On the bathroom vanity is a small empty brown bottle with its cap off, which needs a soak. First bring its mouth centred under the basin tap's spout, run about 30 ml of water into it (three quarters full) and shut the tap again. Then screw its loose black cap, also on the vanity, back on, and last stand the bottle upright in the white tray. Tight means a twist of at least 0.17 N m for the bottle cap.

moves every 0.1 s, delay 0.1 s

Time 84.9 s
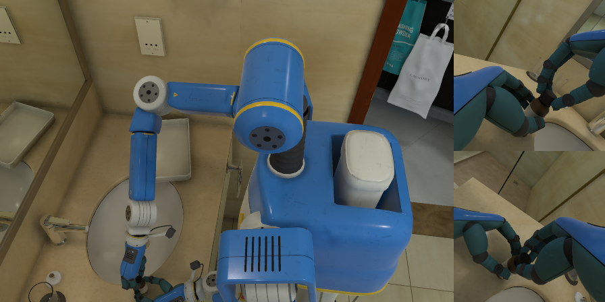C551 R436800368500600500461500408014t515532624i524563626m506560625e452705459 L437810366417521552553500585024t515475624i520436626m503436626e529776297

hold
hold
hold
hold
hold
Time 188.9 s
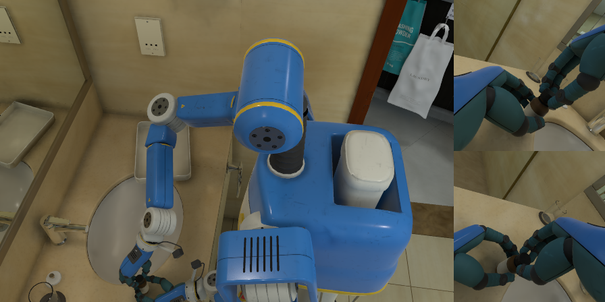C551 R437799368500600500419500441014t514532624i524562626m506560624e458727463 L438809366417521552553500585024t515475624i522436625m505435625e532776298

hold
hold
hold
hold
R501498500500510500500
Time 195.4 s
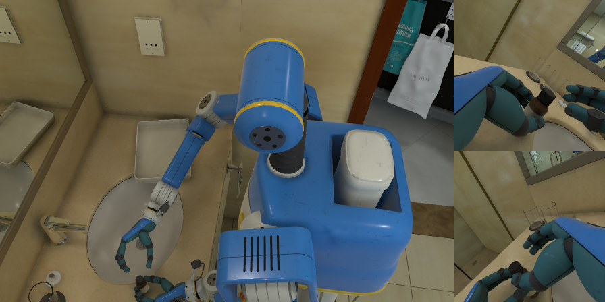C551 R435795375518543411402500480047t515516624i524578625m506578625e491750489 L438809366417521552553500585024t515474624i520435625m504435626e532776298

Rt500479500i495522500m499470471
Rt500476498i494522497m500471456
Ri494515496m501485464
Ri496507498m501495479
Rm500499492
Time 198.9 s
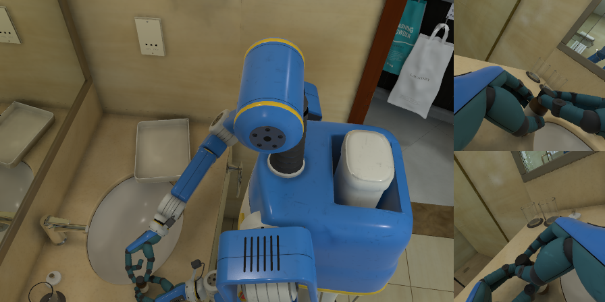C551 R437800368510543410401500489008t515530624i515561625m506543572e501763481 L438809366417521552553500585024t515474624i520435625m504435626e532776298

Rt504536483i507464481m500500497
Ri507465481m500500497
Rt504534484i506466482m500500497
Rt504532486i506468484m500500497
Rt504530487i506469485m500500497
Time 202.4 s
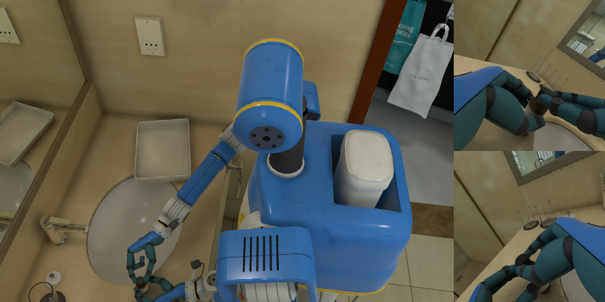C551 R437800368500542409400499499008t514531624i515562625m506545563e510769478 L438809366417521552553500585024t516474624i520435625m504435626e532776298

R502499499499510501500
Rt505525491
R500499500 Lt503470489i500520493m500513495
hold
hold
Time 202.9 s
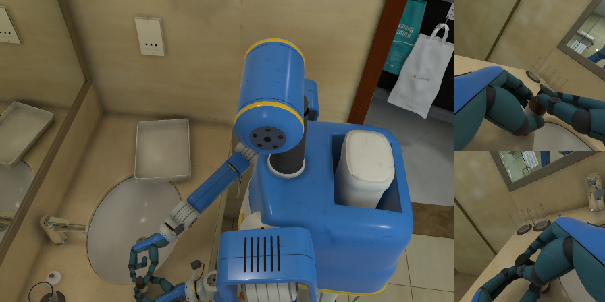C551 R437800368490541409401498510008t514531624i515562626m506545563e523776470 L438809366417521552553500585024t515473624i521434626m504434626e532776297

hold
Rt506524491i505475489
hold
hold
Rt506526490i505473488
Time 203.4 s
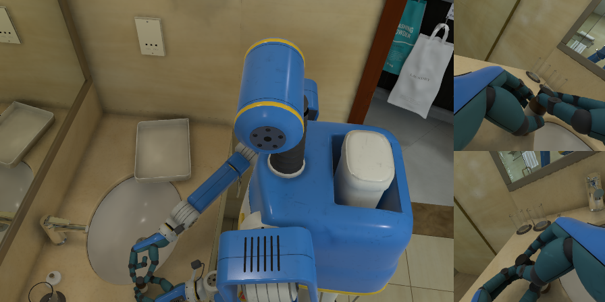C551 R437800368490541409401498510008t514531624i515562626m506545563e523776470 L438809366417521552553500585024t515473624i522434626m503434626e532776297

hold
hold
hold
hold
hold
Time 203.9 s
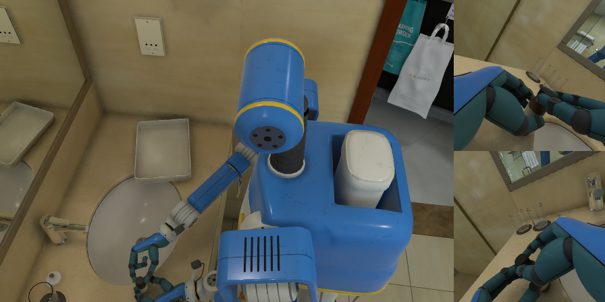C551 R437800368490541409401498510008t514531624i517562626m506545563e523776470 L438809366417521552553500585024t515473624i522434626m503434626e532776297

hold
hold
hold
R501499499500501500500
R502499499500508501500
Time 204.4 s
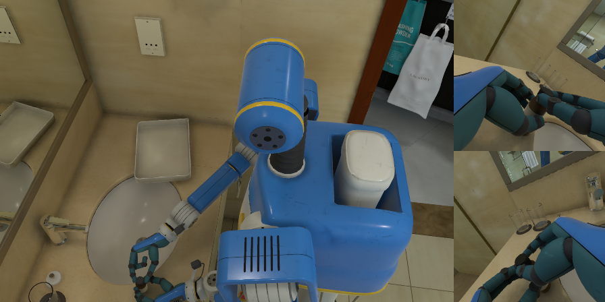C551 R437800368490541409401498510008t514531624i517562626m506545563e523776470 L438809366417521552553500585024t515473624i522434626m503434626e532776297

R504498499499514501500t507526490e542516463
R504498499500511501500 L502498500500500501500
R502498499500505501500
hold
R499500501
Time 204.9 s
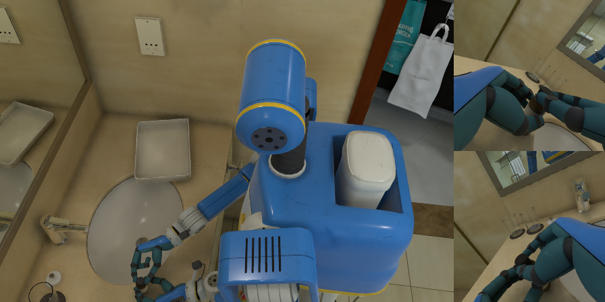C551 R438800368478540411403497523007t514531624i517562626m506545563e534780460 L438809366417520552553500584024t515473624i522434626m503434627e532776297

L500499501
hold
hold
Rt508525490
hold
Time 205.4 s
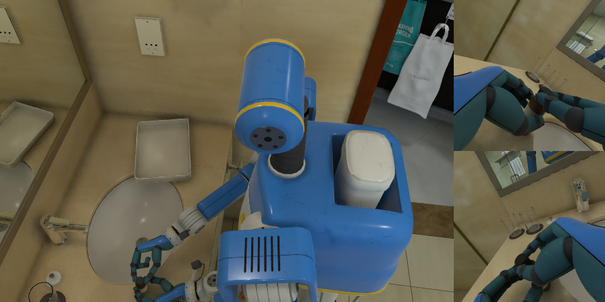C551 R438800368478540411403497523007t514531624i517562626m506545563e535780460 L438809366417521552554500584024t515473624i522434626m503434627e532776297

hold
hold
Rt508526490i503472487
hold
hold
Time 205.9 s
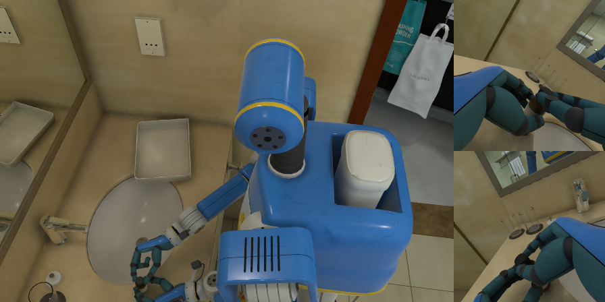C551 R438800368478540411403497523007t515531623i517562626m506545563e535780460 L438809366417521552554500584024t515473624i522434626m503434627e532776297

hold
hold
hold
R500498499500494500500 Lt502479494i499515496m501509497
R498498499501487499500 Lt500494499i500504499m500503499
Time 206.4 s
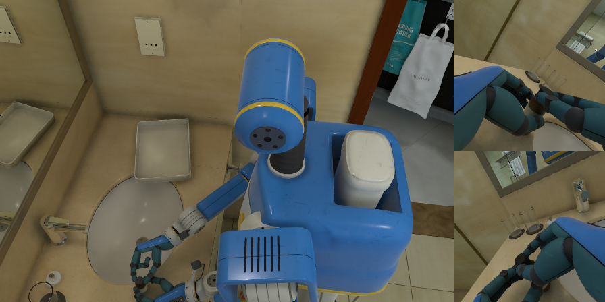C551 R438800368478540411403497523007t515531623i517562626m506545563e535780460 L438809366417521552554500584024t515473624i522434626m503434627e532776297

R497498500501485498500 Lt500501500i500499500m500499500
R497498501501487498500t508526490i503471487 Lt499503500i500497500m500497500
R499498501500492499500 Lt499505499i500496499m500494499
R501498501500497500500 Lt499515500i500485499m500485499
R502498500 Lt500512500i499488499m500487499
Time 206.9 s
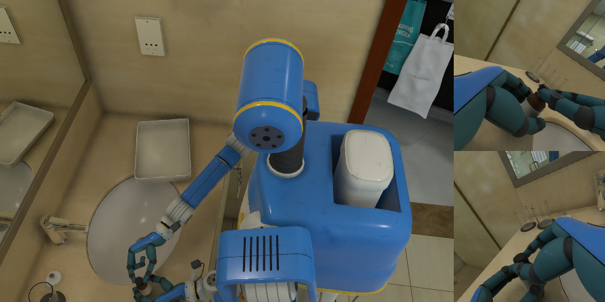C551 R437800368498542409400499502007t521531624i517562626m506545563e514772475 L438809366417521552553501585031t515476624i522430626m504431627e532776297

Rt499526490i504473488 Lt500508500i499492500m501492499
Lt500501500i499499500m501499499
Rt497525491i504474489 Li500501500
hold
hold
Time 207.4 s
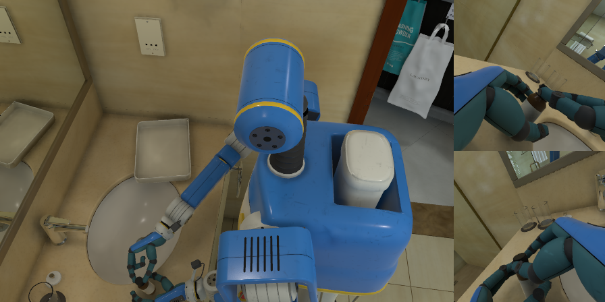C551 R437800368498542409400499502007t523531624i515561625m506545563e514771475 L438809366417521552553501585053t515487624i521419625m504419625e532776298

Rt497524491
hold
Rt499523491i503475489
Rt500522492
Ri503476490
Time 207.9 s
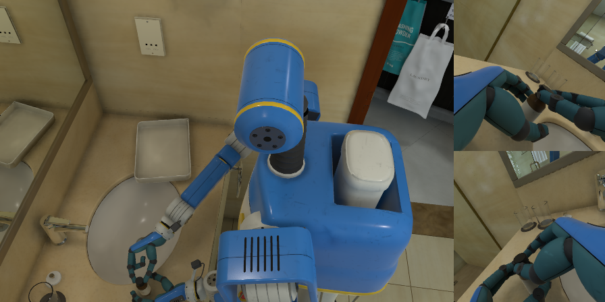C551 R437800368498542409400499502007t519531624i516562626m506545563e514772475 L438809366417521552553501585052t515487624i521420625m504419625e532776298

hold
Rt500522492
hold
hold
hold
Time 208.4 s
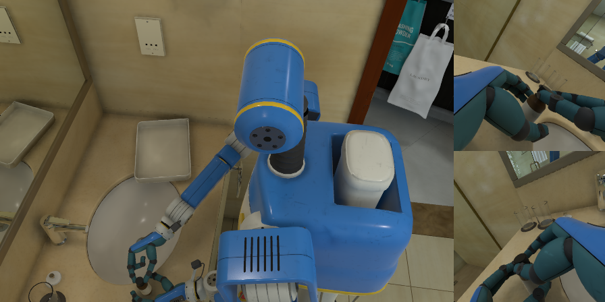C551 R437800368498542409400499502008t519531624i515562626m506545563e514772475 L438809366417521552553501585052t515487624i521420625m504419625e532776298

hold
Rt499522492
hold
hold
hold
